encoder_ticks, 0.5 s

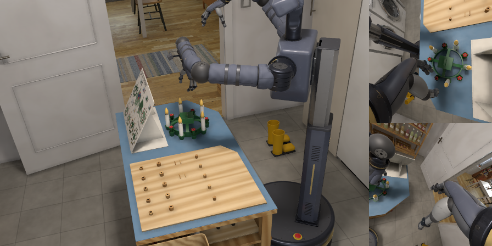R joints 125 45 -81 107 -89 97 -118, 481 -167 481, 0 0 -100, 100 0 0, 96, tips 15 -12 123, 21 106 124, 4 106 125, -13 107 122, -28 104 102. L joints 94 17 -88 74 100 -103 -143, 573 70 231, 41 -15 -90, 84 -33 44, 49, tips 15 -15 124, 24 -79 125, 7 -79 125, -10 -40 66, -21 -39 59. Torso joints 744. Base. Camera -154 1746 1161, 35 -77 -54, -93 -36 -8
3466,2560,1123,3270,1030,3154,708,96,15,-12,123,21,106,124,4,106,125,-13,107,122,-28,104,102,3121,2238,1043,2884,3181,874,417,49,15,-15,124,24,-79,125,7,-79,125,-10,-40,66,-21,-39,59,744,0,0,2048

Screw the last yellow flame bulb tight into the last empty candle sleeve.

done
